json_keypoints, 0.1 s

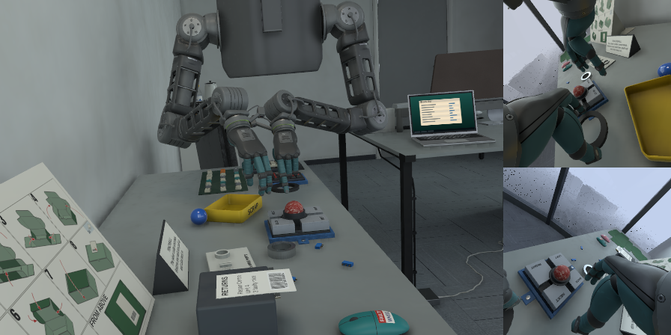R 541 -105 113, -1 0 -100, 95 32 -1, 75, tips 15 2 124, 23 92 125, 6 92 126, -10 40 66. L 415 -28 78, 0 0 -100, -100 -1 0, 47, tips 15 -7 124, 15 -94 127, 6 -45 63, -11 -43 55. Base. Camera 1639 -156 391, -98 4 -21, 5 100 -8
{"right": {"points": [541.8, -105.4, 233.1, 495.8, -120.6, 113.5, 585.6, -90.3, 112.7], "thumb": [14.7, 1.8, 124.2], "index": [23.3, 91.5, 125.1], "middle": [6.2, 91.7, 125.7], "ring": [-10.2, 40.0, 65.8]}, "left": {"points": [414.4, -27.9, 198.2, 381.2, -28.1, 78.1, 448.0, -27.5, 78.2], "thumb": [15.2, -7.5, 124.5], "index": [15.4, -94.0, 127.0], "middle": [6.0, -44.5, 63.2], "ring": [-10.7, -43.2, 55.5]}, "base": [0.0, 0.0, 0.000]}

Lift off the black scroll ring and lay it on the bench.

{"right": {"points": [557.2, -60.0, 226.2, 511.5, -71.9, 106.1, 603.2, -48.3, 106.2], "thumb": [14.8, 1.6, 124.2], "middle": [6.2, 92.3, 125.6], "ring": [-10.2, 40.0, 65.7]}, "left": {"points": [413.6, -27.6, 158.1, 388.2, -27.9, 38.1, 439.7, -27.4, 38.2], "thumb": [15.3, -18.7, 124.1], "index": [15.4, -88.7, 127.6], "middle": [6.0, -44.5, 63.1], "ring": [-10.7, -43.3, 55.4]}, "base": [0.0, 0.1, 0.000]}
